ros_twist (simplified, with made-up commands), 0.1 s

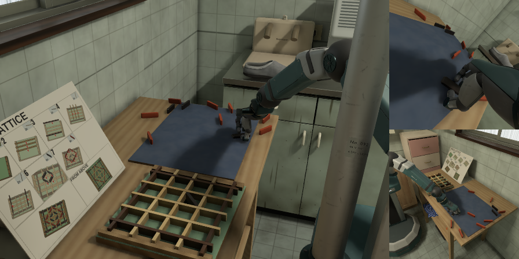R 578 505 6, -4 12 -99, 83 56 3, 16, tips 18 25 106, 17 69 108, 6 44 75. Base. Camera -631 195 662, 83 33 -45, 38 -93 1

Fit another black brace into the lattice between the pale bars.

twist: {linear: {x: 0.001, y: 0.002, z: -0.012}, angular: {x: 0.00, y: 0.00, z: 0.00}}
gripper: {position: 0.016}
thumb: {thumb_x: 0.000, thumb_y: 0.000, thumb_z: 0.000}
index: {index_x: 0.000, index_y: 0.000, index_z: 0.000}
middle: {middle_x: 0.000, middle_y: 0.000, middle_z: 0.000}
cmd_vel: {linear: {x: 0.000, y: 0.000}, angular: {z: 0.00}}
